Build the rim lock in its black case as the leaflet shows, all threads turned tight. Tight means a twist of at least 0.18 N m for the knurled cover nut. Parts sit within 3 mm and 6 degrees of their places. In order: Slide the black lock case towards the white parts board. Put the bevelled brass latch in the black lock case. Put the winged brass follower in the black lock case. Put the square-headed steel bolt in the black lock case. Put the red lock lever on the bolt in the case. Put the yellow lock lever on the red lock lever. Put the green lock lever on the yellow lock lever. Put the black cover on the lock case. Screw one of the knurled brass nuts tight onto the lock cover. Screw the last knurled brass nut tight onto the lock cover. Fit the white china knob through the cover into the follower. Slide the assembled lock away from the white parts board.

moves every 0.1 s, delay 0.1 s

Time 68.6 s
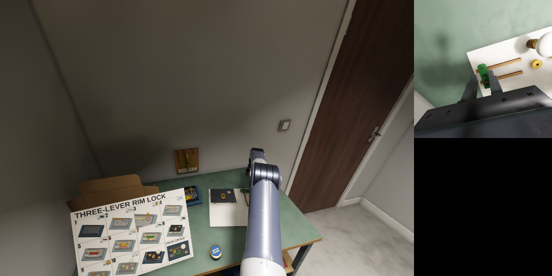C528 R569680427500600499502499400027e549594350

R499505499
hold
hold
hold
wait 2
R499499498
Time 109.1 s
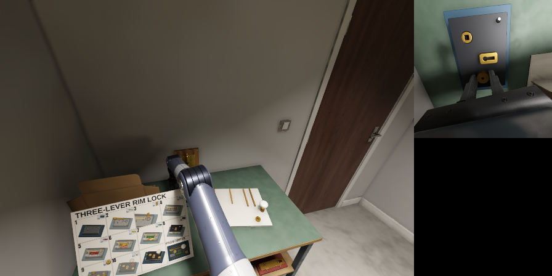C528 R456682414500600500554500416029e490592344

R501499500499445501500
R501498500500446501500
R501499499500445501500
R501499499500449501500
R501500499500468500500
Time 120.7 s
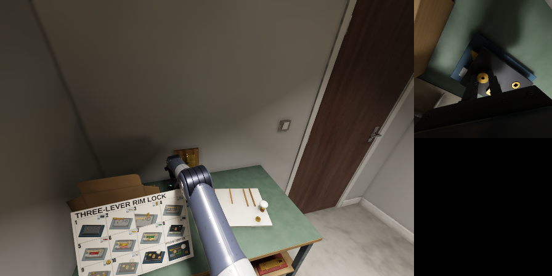C528 R456682414500600499550501587025e490592344

R501499499500520499500
hold
hold
R501499499500500500510
R501499499500500500505
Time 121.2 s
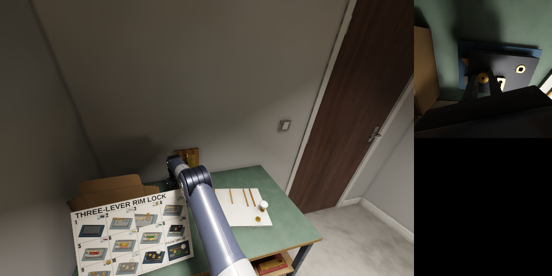C528 R456682414500600499579501561025e490592344

R501499499500496500500
R501499500500477500500
R500499500500458501500
R500499499500450501500
R501499499500448501500
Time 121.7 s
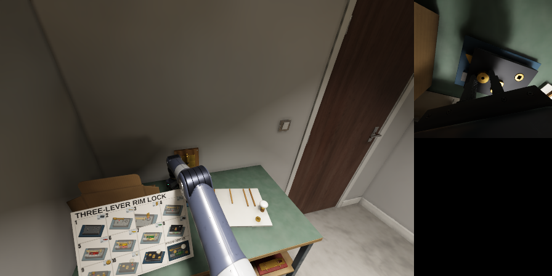C528 R456682414500600499555501584030e490593344

R501499499500447501500
R501499500500447501500
R501499500500448501500
R501499499500448501500
R501499499500448501500
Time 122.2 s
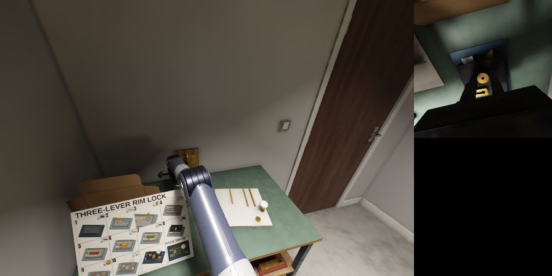C528 R456682415500600499460501592030e490592344

R501499499500447501500
R501500499500447500500
R501499499500448500500
R501499499499448501500
R501499499499448501500
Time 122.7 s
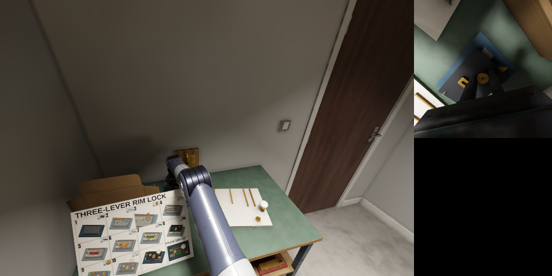C528 R456682414500600500401500515030e490592344

R501500500500447501500
R501499499500451501500
R501499499500470500500
R501499499500490500500
R501499499500498500500
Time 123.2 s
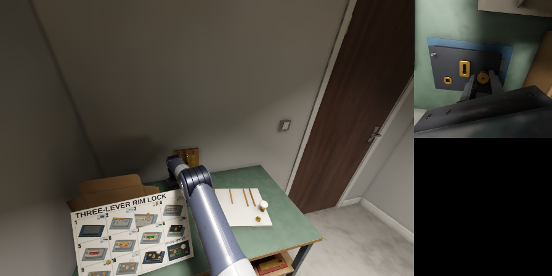C528 R456682414500600499423500436030e490592344

R501499500
hold
hold
R501499499500500500484
hold
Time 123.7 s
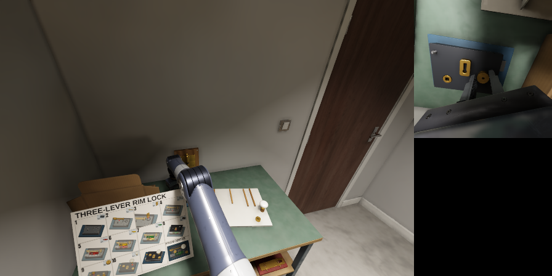C528 R456682415500600499424500435030e490593344

hold
hold
R501499499500504500500
R501499499500520500500
R501499499501537500500
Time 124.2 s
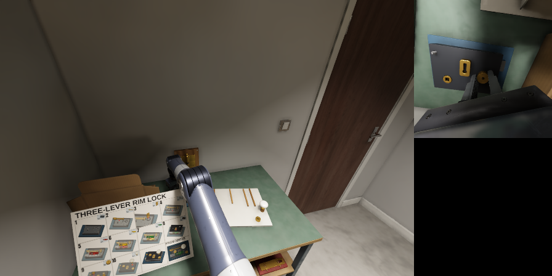C528 R456682414500600499423500436025e490592344

R501499499501545499500
R501499499500548499500
R501499499500547499500
R501499499500548499500
R501499499500548499500
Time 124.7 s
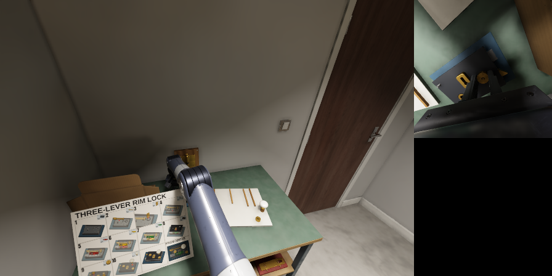C528 R456682414500600499401500512025e490592344

R501499499500547499500
R501499499500547499500
R501499499500547499500
R501499499500547499500
R501499499500544498500
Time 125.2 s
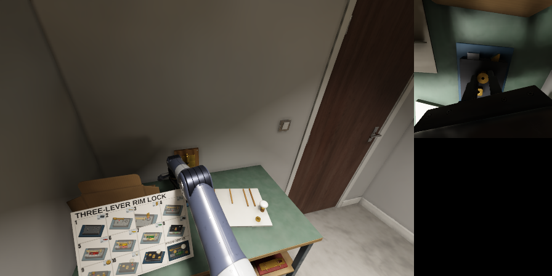C528 R456682414499600499447500585025e490592344

R501499499500527499500
R501499499500511500500
hold
hold
R501499499500500500512
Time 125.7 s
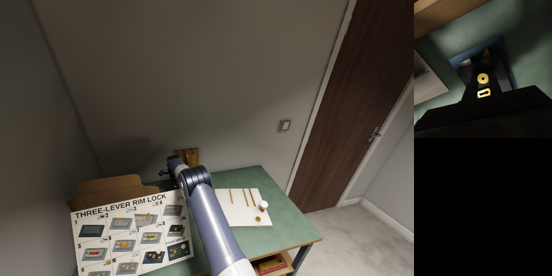C528 R456682414500600500486500599025e490592344

hold
hold
hold
hold
hold
R501497499
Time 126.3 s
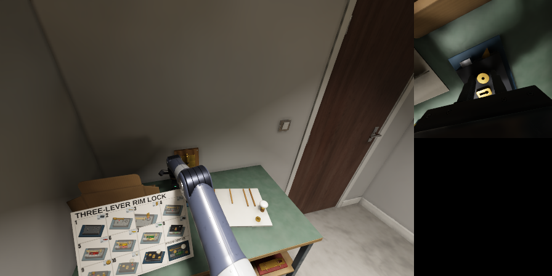C528 R456682414500600499486501599037e490592344

R502491499
R506484498500497500500
R521484493500487500500
R537487488500477500500
R548492484500470500500
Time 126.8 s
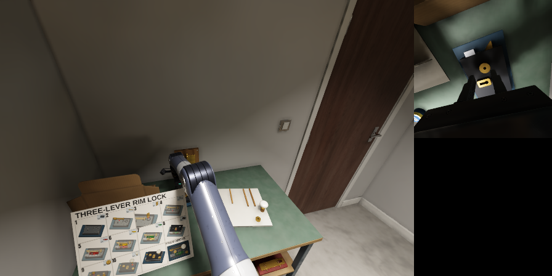C528 R462677412500600500473501596037e493587343

R552497483500467501500
R553499483500467501500
R554499482499466500500
R552499482500466500500
R552499483500466500500
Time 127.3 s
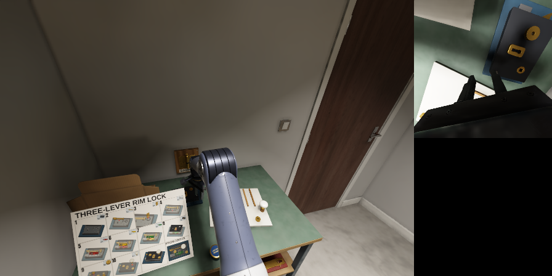C528 R490676404500600500422500563037e507570337

R553499483500466500500
R553499483500466500500
R552499482500466500500
R552499482500466500500
R553499483500466500500
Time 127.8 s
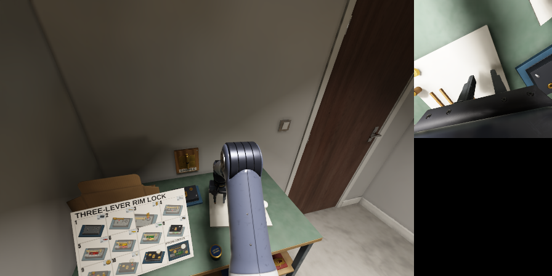C528 R519676394500600500400500503037e522562332

R553499483500466499500
R552499482500466499500
R551500483500466500500
R552499483500466500500
R551500483500467500500
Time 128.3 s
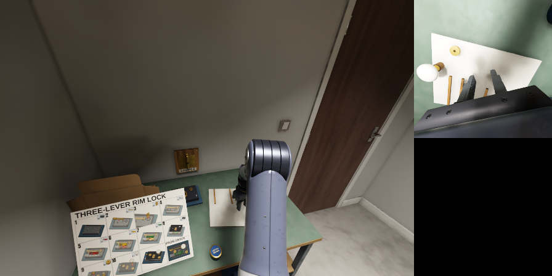C528 R548676385500600501418500443037e536557327

R545505484500470500500
R536510488500476499500
R520514493500486499500
R506514498
R500508500
